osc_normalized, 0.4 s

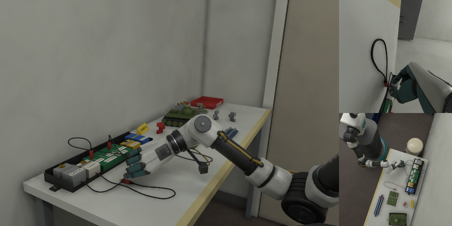R 602 -224 36, 84 9 -54, -9 100 3, 4, tips 15 33 124, 15 61 125, 6 43 74, -10 40 66, -22 39 59. Base. Camera 190 318 406, 46 -85 -27, -88 -48 3

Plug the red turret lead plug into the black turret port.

[0.005, -0.002, -0.012, 0.000, 0.000, 0.000, 0.92, 0.000, 0.000, 0.000, 0.000, 0.000, 0.000, 0.000, 0.000, 0.000, 0.000, 0.000, 0.000, 0.000, 0.000, 0.000, 0.000, 0.000, 0.000]
